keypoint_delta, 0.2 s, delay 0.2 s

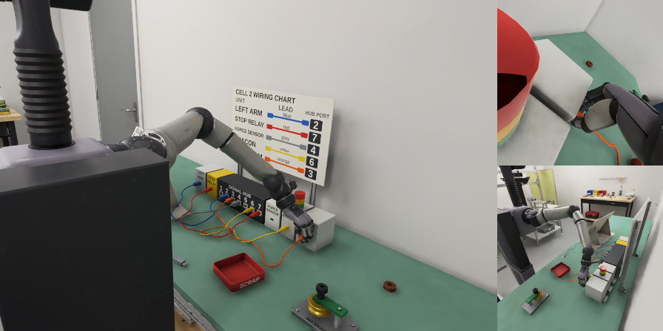R 199 537 918, 17 98 13, 67 -2 -74, 11, tips 9 25 105, 21 49 106, 3 50 105, -11 46 103. Base. Camera 585, 1 32 95, 100 -4 0

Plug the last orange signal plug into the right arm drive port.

R497501499508500492493501509t507528488i495482492m501492497r501496498 B500500500
